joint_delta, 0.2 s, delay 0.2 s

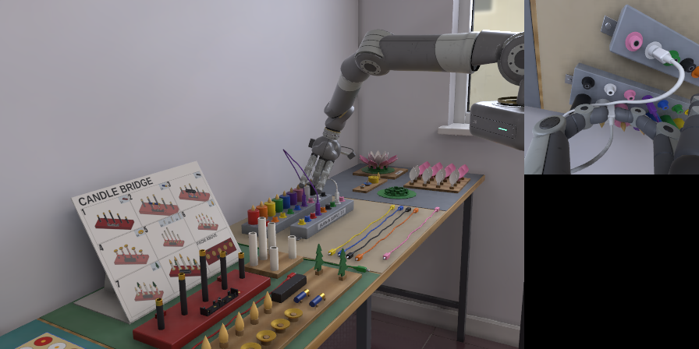R joints 42 83 -48 62 -81 -67 27, 435 -641 87, 30 -6 -95, 36 93 6, 5, tips 0 -16 157, 30 125 156, 0 13 160, -30 125 156. Torso joints 916. Base. Camera 798 1182 570, -9 -97 -23, -99 10 -4

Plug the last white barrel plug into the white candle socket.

R500501501501501502498495t500519488i500501499m500469478r500500500
